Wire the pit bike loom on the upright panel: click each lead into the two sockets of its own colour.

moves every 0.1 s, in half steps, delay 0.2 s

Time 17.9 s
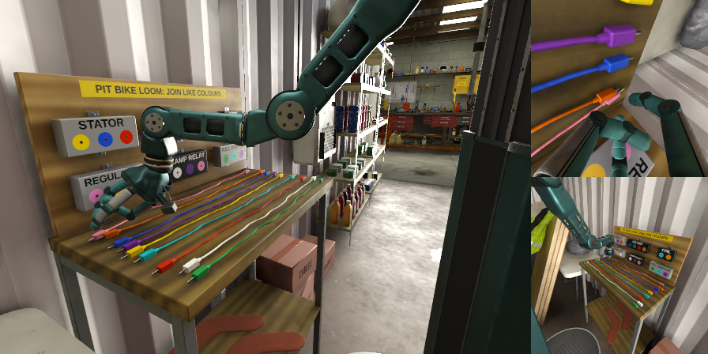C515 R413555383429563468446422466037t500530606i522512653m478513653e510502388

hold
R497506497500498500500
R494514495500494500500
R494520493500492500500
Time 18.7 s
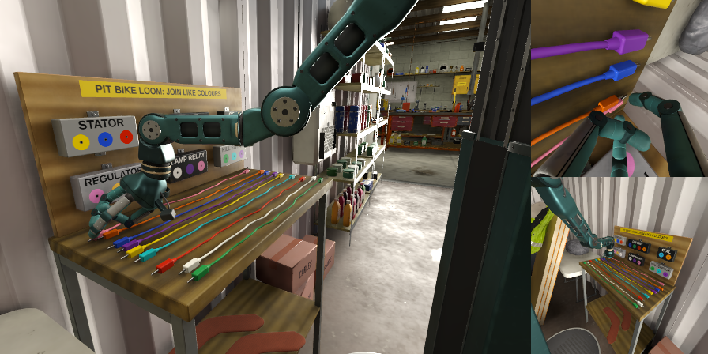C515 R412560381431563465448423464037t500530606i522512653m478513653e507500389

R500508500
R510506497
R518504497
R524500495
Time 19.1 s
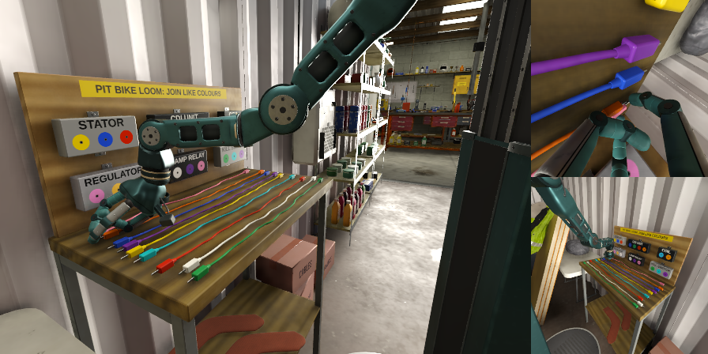C515 R412562381430563465448423464037t500530606i522512653m478513653e508500388

R522500498500498500500
R514500504499488496500
R501500512498476494500
R495500518498470492500
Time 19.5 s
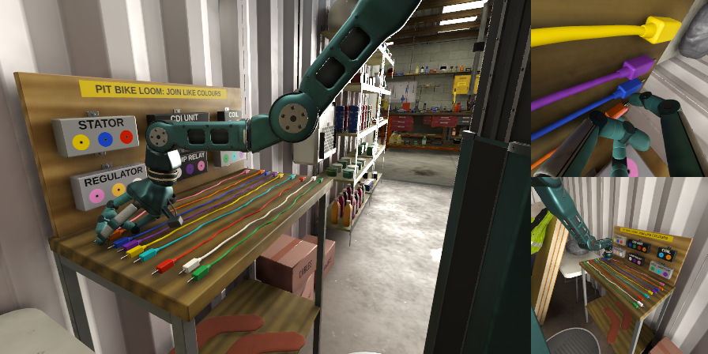C515 R416562380432563463448423462037t500530606i522512653m478513653e511503388

R497500520498470492500
R497500518498470492500
R498500515500472492500
R498498509500482494500
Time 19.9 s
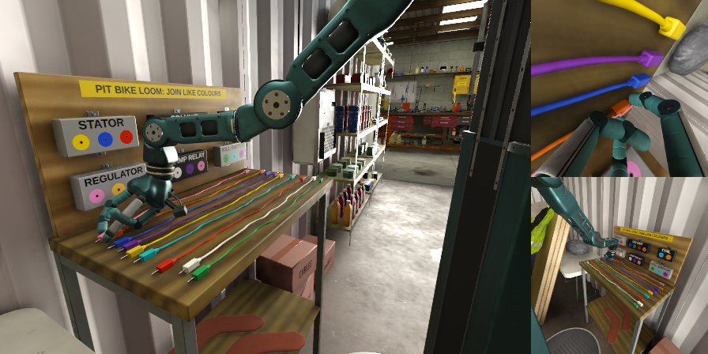C515 R416562384445566448454425453037t500530606i522513653m478513653e502494394

R501498504
hold
hold
hold
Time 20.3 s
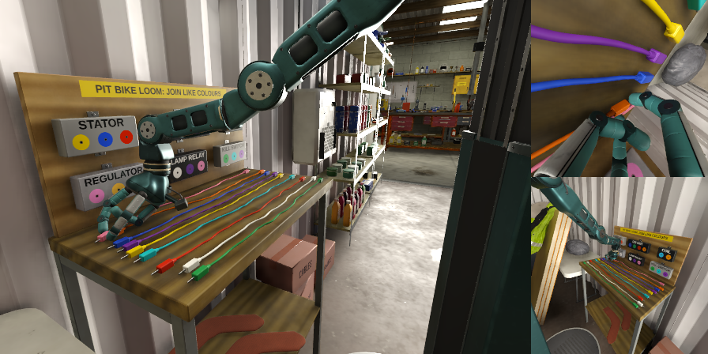C515 R416562385451567444456426450037t500530606i522513653m478513653e498489396

hold
hold
hold
R499500498500506500500
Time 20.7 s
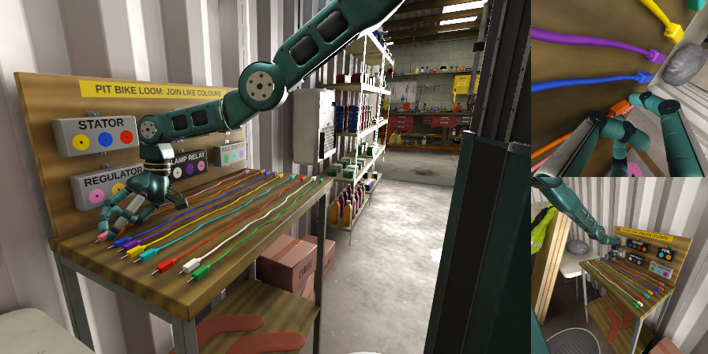C515 R416562385451567444455426450037t500530606i522513653m478513653e498489396

R501500496501510502500
R501502496
R501504498
R500504500
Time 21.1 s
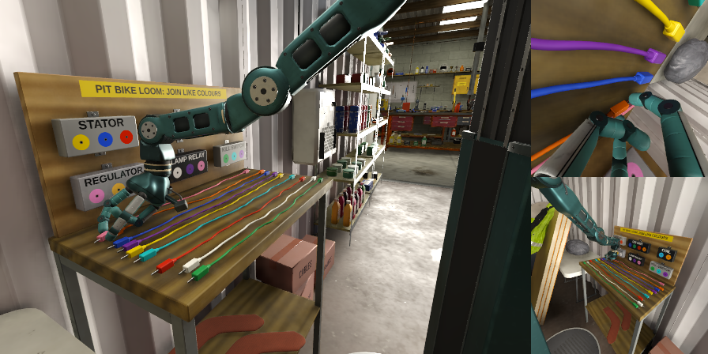C515 R416562384448567447454426451037t500530606i522513653m478513653e500492395

hold
Ri500500499
Ri500500499
hold
R500500500
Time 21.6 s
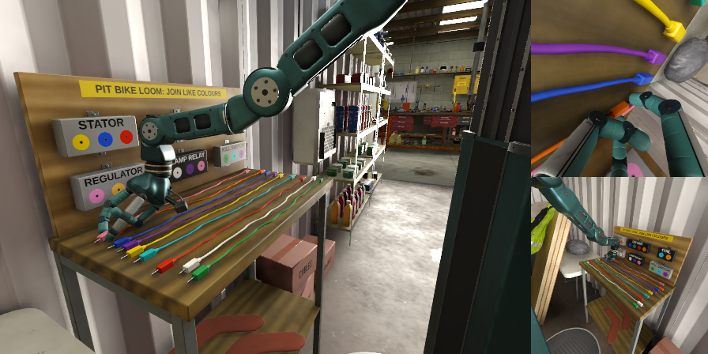C515 R416562384448567447454425452037t500530606i522513652m478513653e500491395

R500496500
hold
hold
Ri500500501
hold
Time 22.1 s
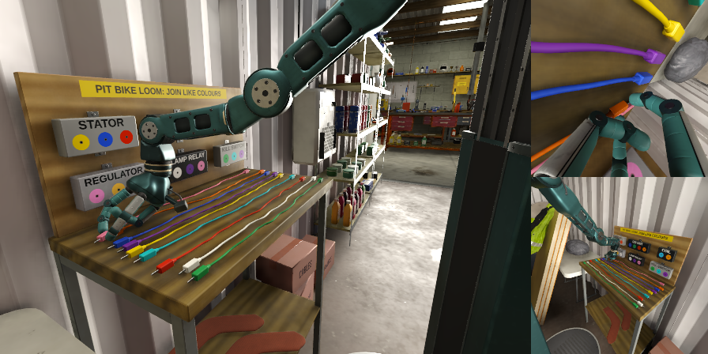C515 R416562384448567447454426452037t500530606i522513652m478513653e500492395

Ri491495500m508495500
Ri485491496m515491496
Ri485491495m515491495
Ri483490492m518490491
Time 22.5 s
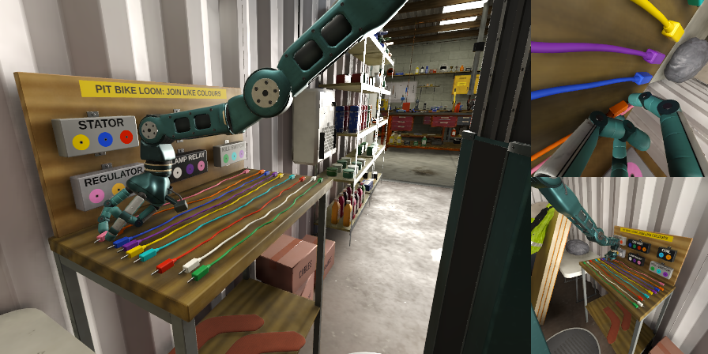C515 R416562384448567447454426452030t500530606i517510653m483510653e500492395

Ri482489489m519489489
Ri482489488
Ri482489488
Ri482490488
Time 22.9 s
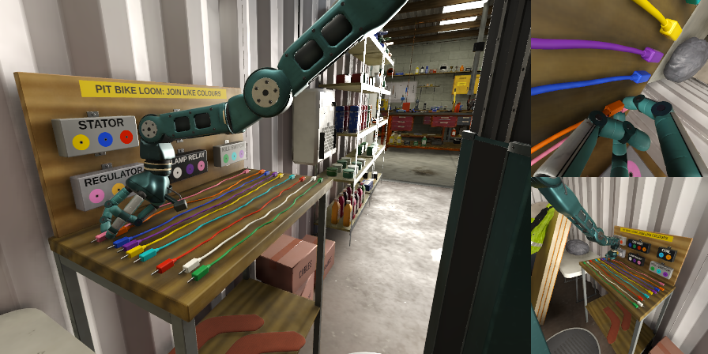C515 R416561384448567446454425452023t500530606i512507651m487508651e500492395

hold
hold
R504486501499504498500
R508468500499508498500
R515462494500520500500t500500499
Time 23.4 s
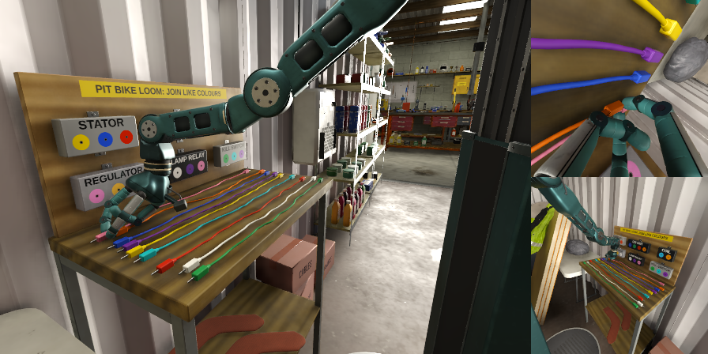C515 R416561384448567447454425452022t500530607i511507650m487508651e501493395

R524470489500534500500
R524480489500544500500
R516488489500548500500
R509494489498550501500
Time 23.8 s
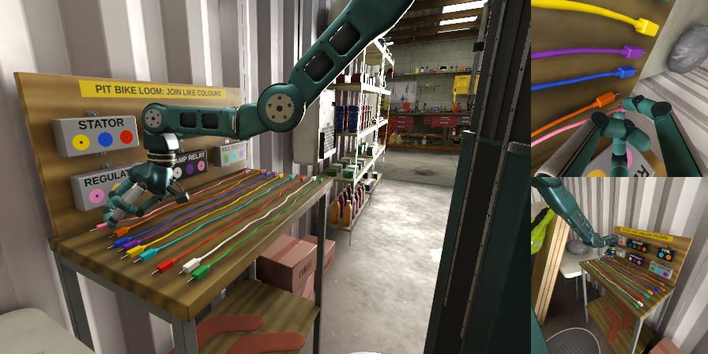C515 R419554383440567457445426461021t500530606i511506650m488507651e511503390

R508496491498552501500t500500501
R510490491500552500500
R514484490500552500500
R516480489500552500500
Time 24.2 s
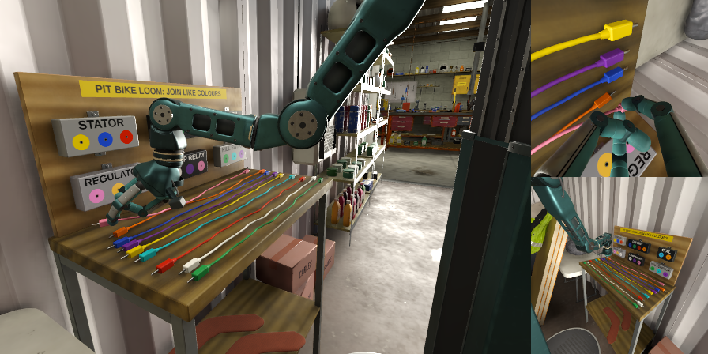C515 R421553382428567481435426483021t500530606i511506650m488507651e517507385

R514478492500552500500
R512478497500550500500
R504476501500550500500
R497476505500548500500
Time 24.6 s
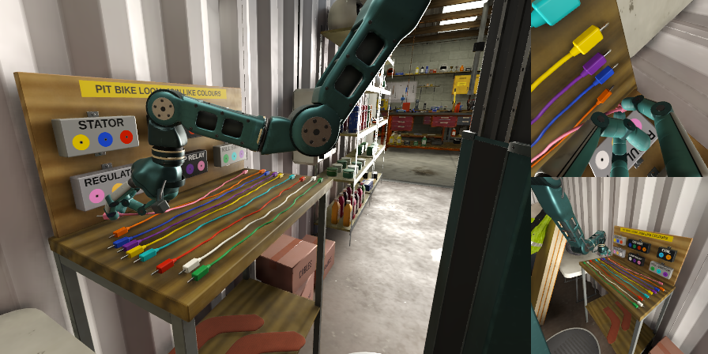C515 R424549380426567509433426508021t500530607i511506650m488507651e520509380

R490478509500544500500
R475484516498534501500
R464488521498524501500
R463496523500512500500
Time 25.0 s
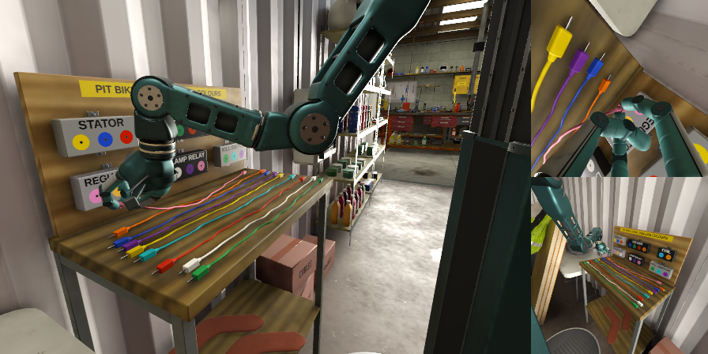C515 R423544382433567532440426529021t500530606i511506650m488507651e514505377

R470500517
R482500509
R495498504
hold
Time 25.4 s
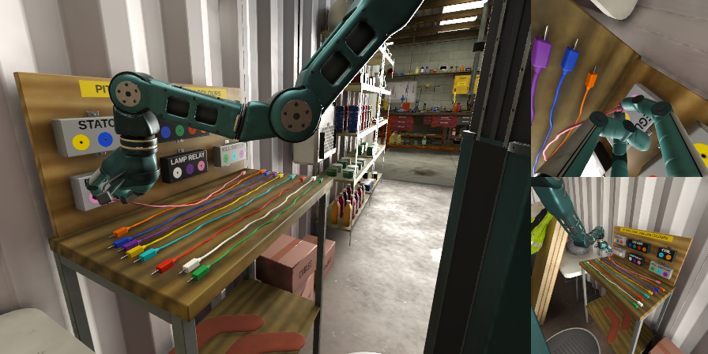C515 R416543387436567537442426534021t500530607i511506650m488507651e508501378

hold
hold
R498502499500510500500
R495502497500518500500
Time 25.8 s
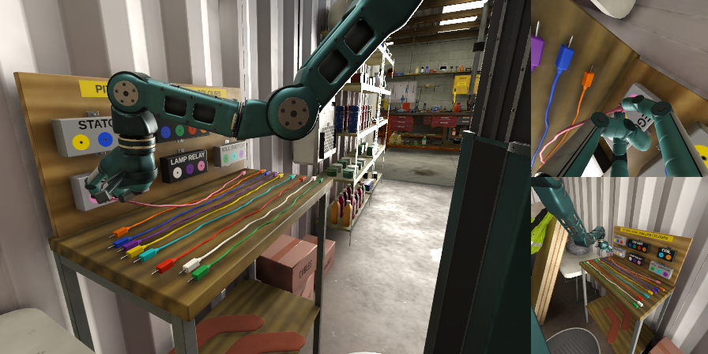C515 R416543387436567537442426534021t500530606i511506650m488507651e508501378

R495502497500522500500
R495502497499520498500
R494502500499514498500
R492500502
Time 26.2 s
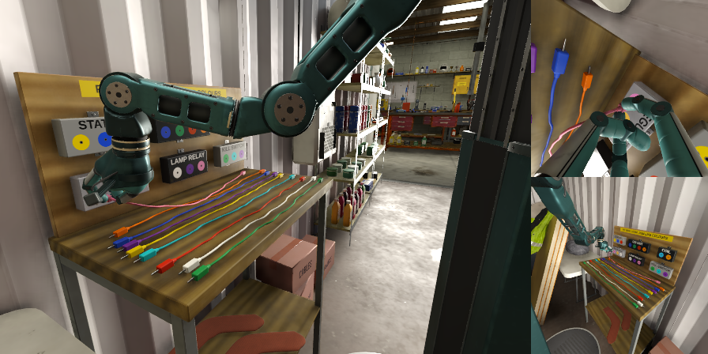C515 R416544387441567545446426540021t500530606i511506650m488507651e505498376

R493500506
R492498507
R489498505
R491500505
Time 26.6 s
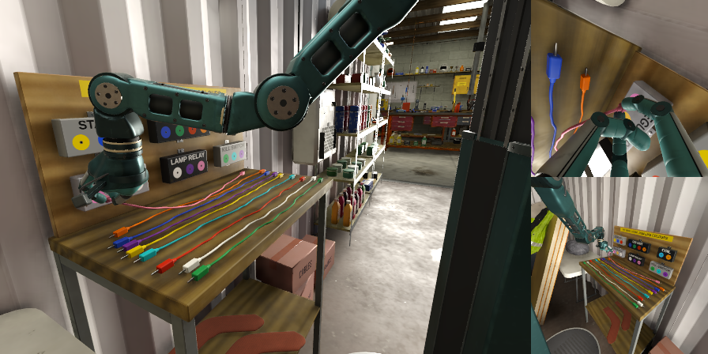C515 R414544388443568547448426543021t500530607i511506650m488507651e503496376

R493500504
hold
hold
hold
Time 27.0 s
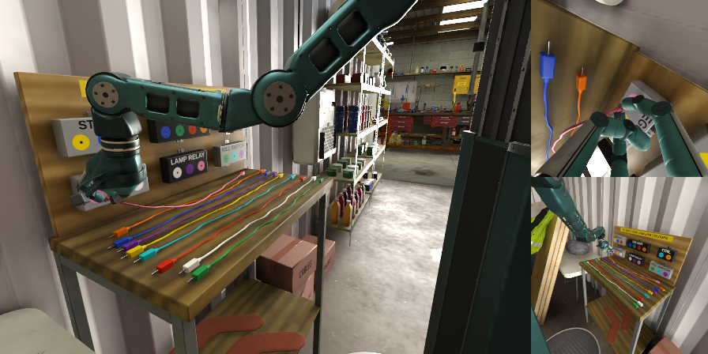C515 R413544388443568547447426543021t500530606i511506650m488507651e502495376

R493500504
R488500508
R481500512
R473502516
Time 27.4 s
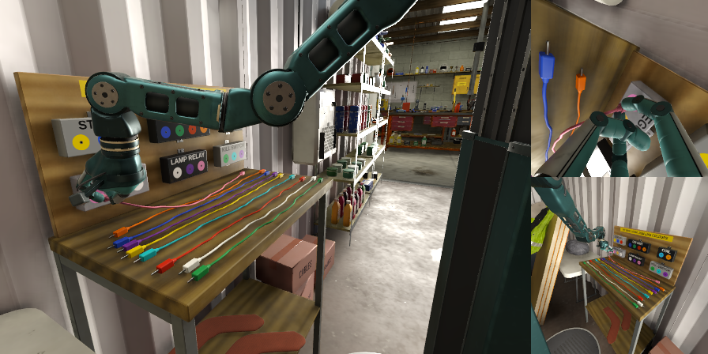C515 R413544388443568547447426543021t500530607i511506650m488507651e502494376

R473502516
R472502519t500499498
R477500519t500499499
R480502516
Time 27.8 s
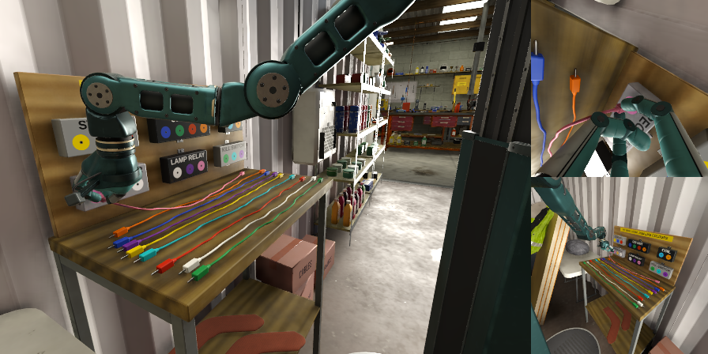C515 R410544389443568547447427542020t500530606i510506648m487507650e499491376

R496504507t500500501
R505500503
R505502503
hold
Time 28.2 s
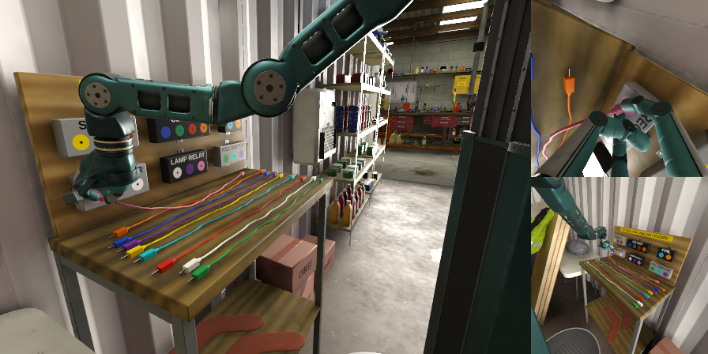C515 R409544390443567547448426543020t500529606i510506649m487508651e499491377

hold
R503502503
hold
R501500504499500498500
hold
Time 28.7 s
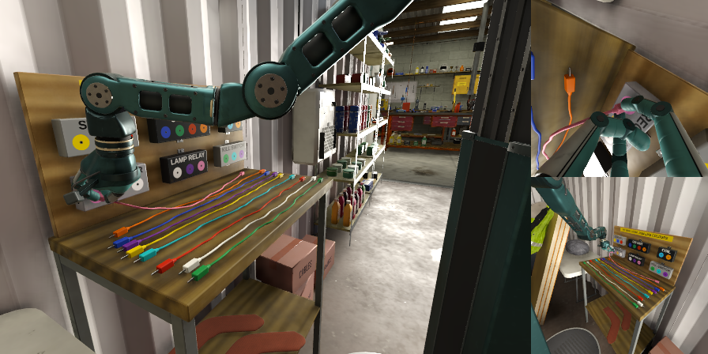C515 R409544390443567547448426542020t500529606i510506649m487508651e499492377

R499500502499500496500
hold
R493500506
R486500510
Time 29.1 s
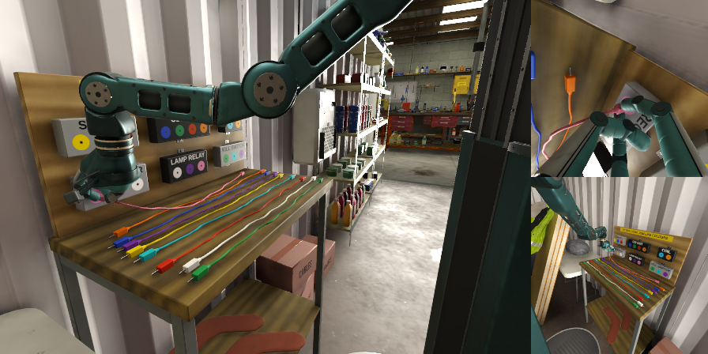C515 R409544390444569546446427543020t500529606i510506649m487508651e498490377

R483500511
R481500512
R483502513499500502500
hold
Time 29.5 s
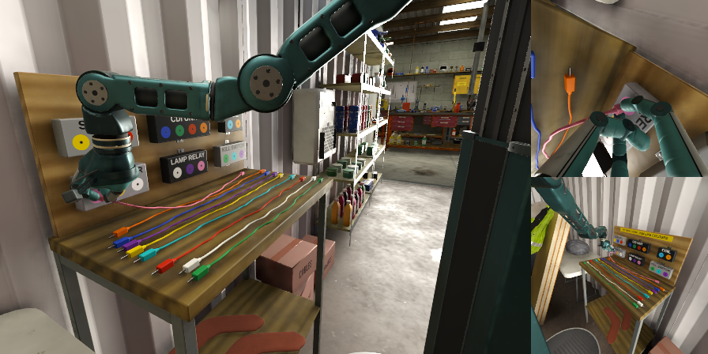C515 R409544390444569546446428543020t500529606i509505648m487508651e496488377

R490500509
R494500508
R493502506
hold
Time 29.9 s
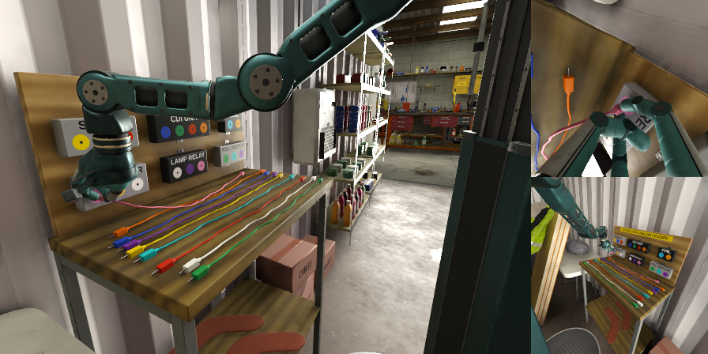C515 R409543390444569545446428543020t500529606i509505648m487508651e497489377

hold
Ri509505499m490506500
Rm491505499
Ri509505498m491505498
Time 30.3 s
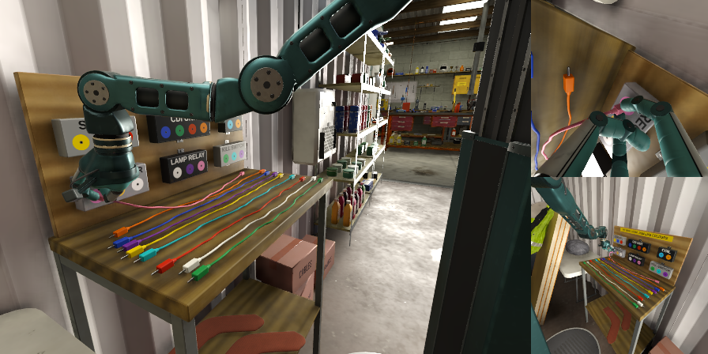C515 R409543390444569545446428543020t500529606i509505648m487508651e497489377

Rt500500499i510506500m494504500
R500498500t500500498i511506503m500500501
Rt500500499i512507506m502499502
Ri508504506
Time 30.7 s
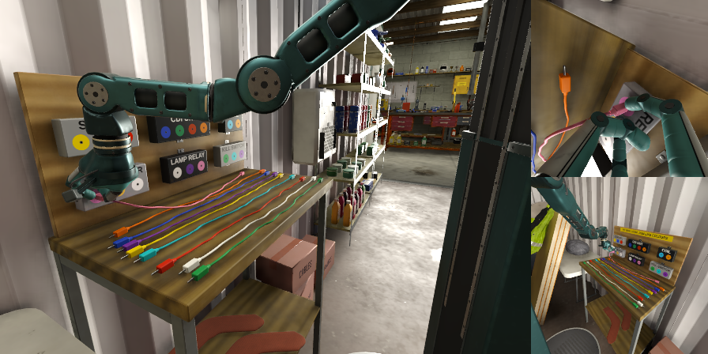C515 R408544391444569545446428543034t500529606i518510646m477513649e497489378

Rt500500501i504503505m502499501
Ri503502504
Rt500500501i503502504
Rt500500501i504502504
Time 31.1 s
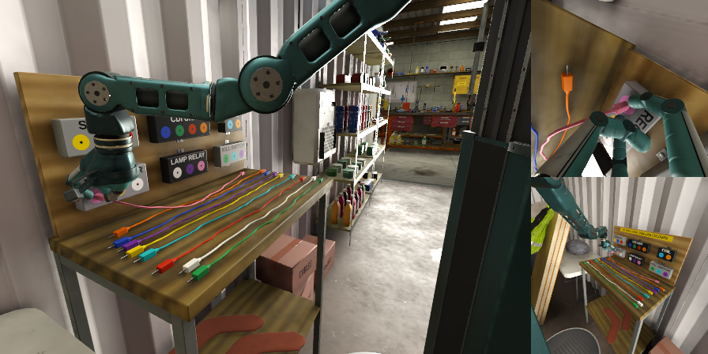C515 R409543391443569545446428543033t500529605i519511649m480512651e497489378

Ri506503504
R499500502i508504504
R510490497i510506503
R526478490i511506501
R554474486i508505498
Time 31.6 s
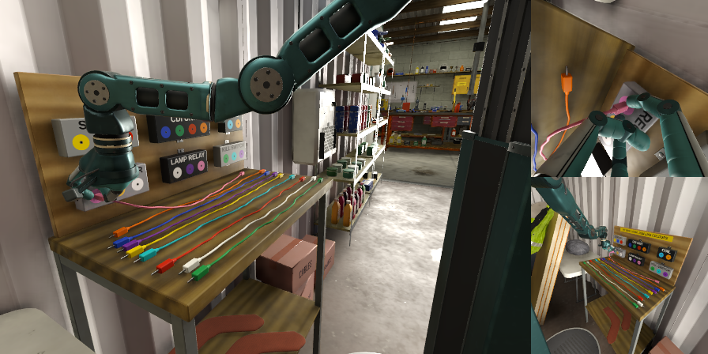C515 R409543391443569545446428543033t500529606i519511651m480512652e498491377

R583480490501502502500i498499498m501500500
R596488522501506504500i493496500m501499501
R597498559501508504500i492495501
R584508588501510504500i494496501
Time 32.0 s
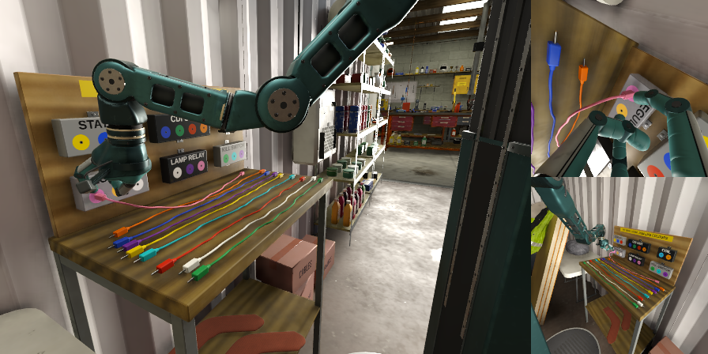C515 R421539389443568546447427544038t500529606i527515651m480511652e511503378

R572514602499512504500i496498501
R559516608501514502500
R553516609501516502500
R549516611501516502500
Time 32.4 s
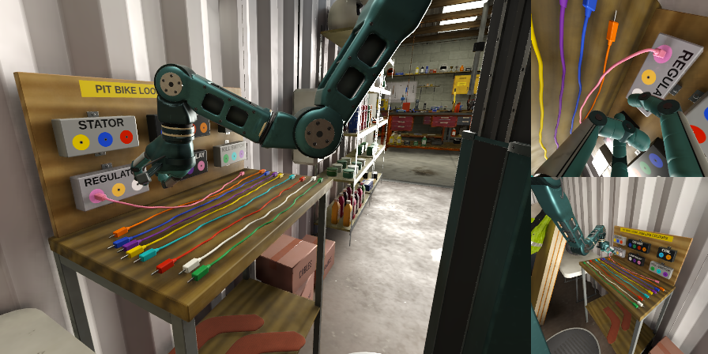C515 R438540407444567549453426548032t500529606i519511652m481511652e525512385

R548518613501516502500
R544518614501516502500
R542518615501516502500
R540518615503516503500
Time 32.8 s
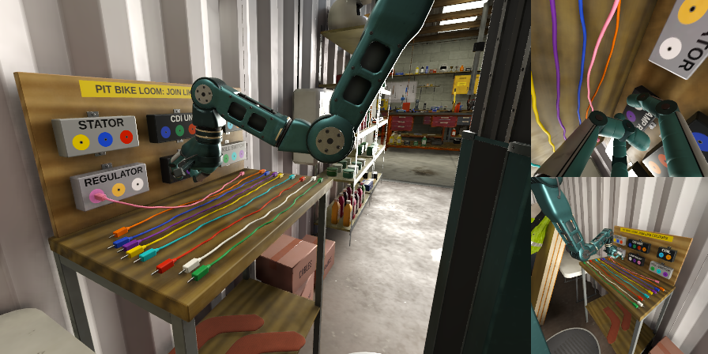C515 R449544430449566555459425552032t500529606i519511652m481511652e532514392

R540518613502516501500
R540518613501516502500
R538518614501518502500
R540520615501518502500
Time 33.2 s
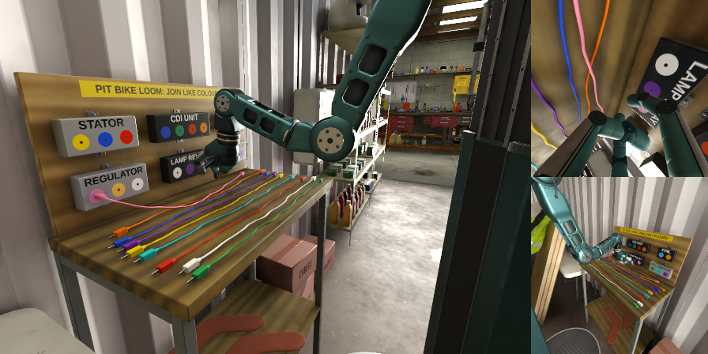C515 R458547454455565561466424556032t500529606i519511652m481511652e535514399

R538518614503516503500
R537518606502516501500
R533518597501514502500
R528516581501512502500
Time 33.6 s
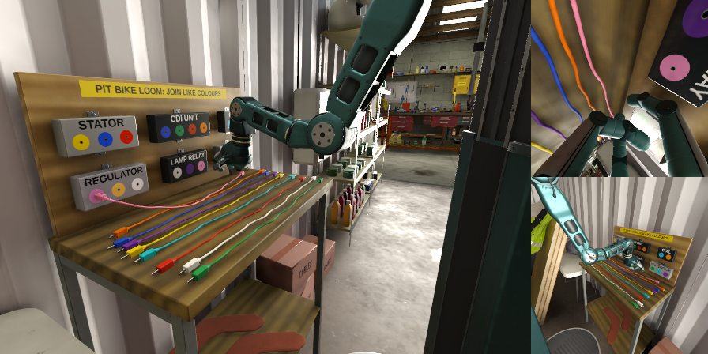C515 R467551477461564567475423559032t500529606i519511652m481511652e535512408

R524514566501510502500
R516508547502508501500
R512506532
R507502517500502500500
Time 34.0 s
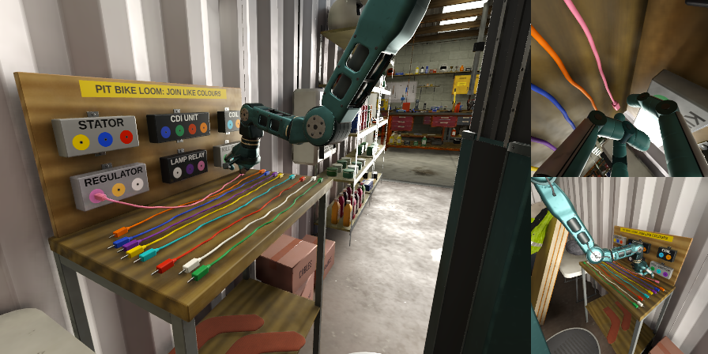C515 R474555494466563570481423561032t500529606i519511652m481511652e534509416

R502500506
hold
hold
R500506506500502500500
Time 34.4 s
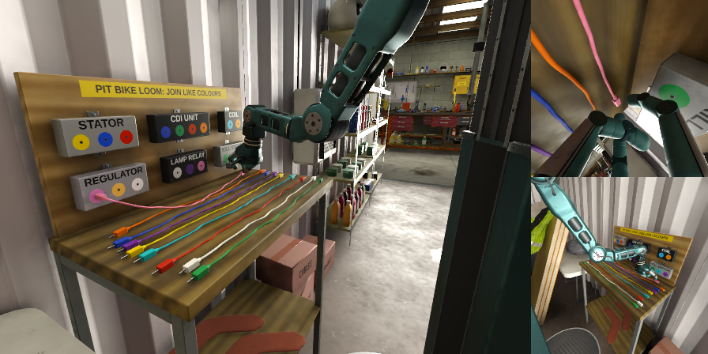C515 R475555497467563570482423561032t500529606i519511652m481511652e534508417

R502514514500504500500
R503520518502504499500
R501520518
R502520514500502500500
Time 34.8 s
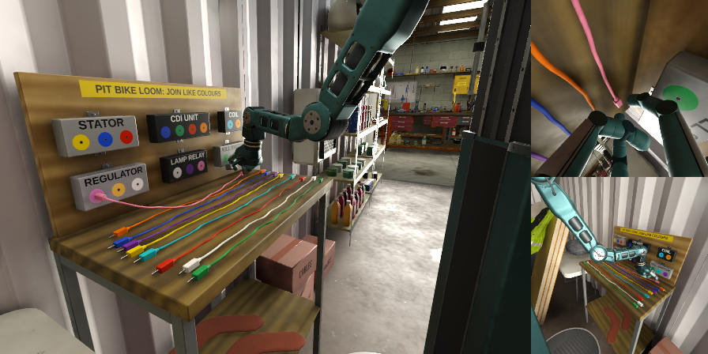C515 R475558499468563571483422561032t500529606i519511652m481511652e533507418

R500516508
R501514504
R500510500
R500508500
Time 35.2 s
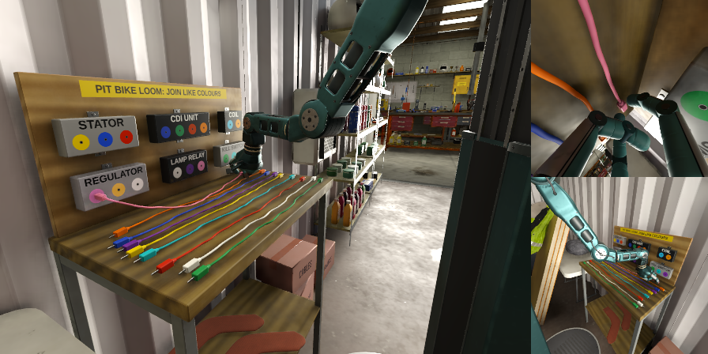C515 R475561501469562572483422561032t500529606i519511652m481511652e532506420

R500508500
hold
hold
R500504500
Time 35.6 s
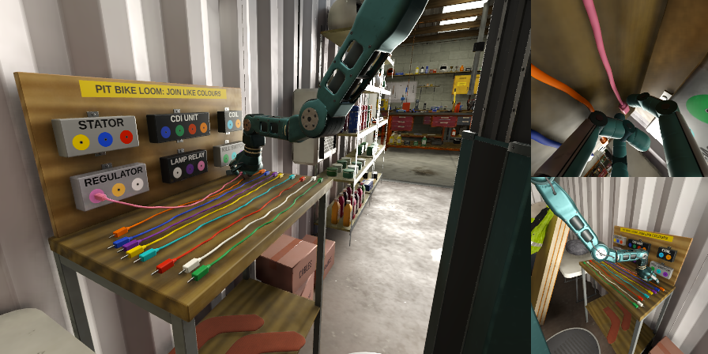C515 R475562501469562572483422560032t500530606i519511652m481511652e532505420

R500500500
Rm501499500
hold
Rm501500500
hold
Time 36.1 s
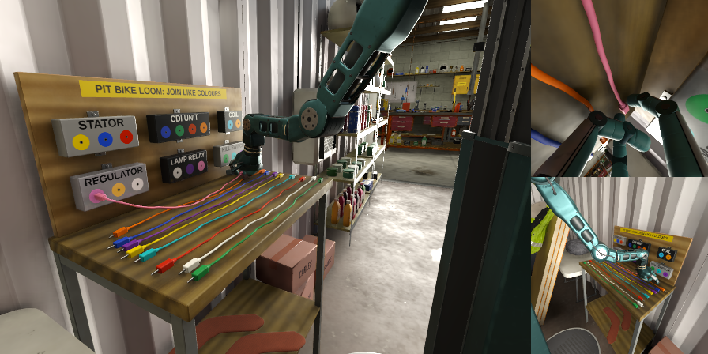C515 R475562501469563571483422561032t500529606i519511652m481511652e532506420

Ri492495500
Ri485491494m512493498
Ri484491493m516491493
Ri482490490
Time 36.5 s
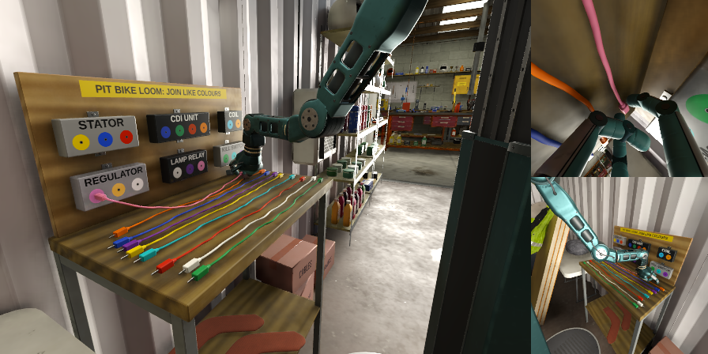C515 R475562501469563572483422561029t500530606i516509653m482511653e532506420

Ri483490488
Ri483490487
Ri483490486
Ri483490486
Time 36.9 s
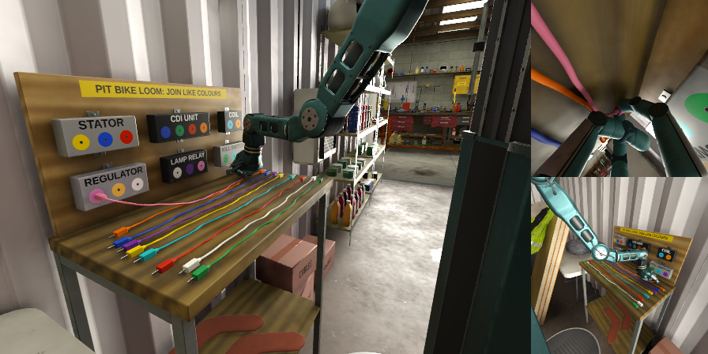C515 R475561501469562572483422560020t500529606i506504648m484509653e532506420

hold
Rt500500499m515491492
hold
hold
